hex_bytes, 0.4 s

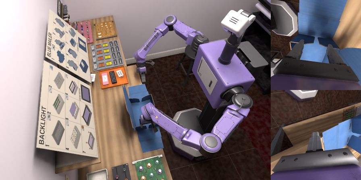R -3 1172 918, 9 88 -46, 17 -47 -87, 0. L 15 1100 506, -4 99 10, -98 -2 -20, 74. Base. Camera 1184, -5 82 57, 100 6 0

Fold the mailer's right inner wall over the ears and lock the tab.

7FC8FE7F6800800800FFF800800800800800800351800800800
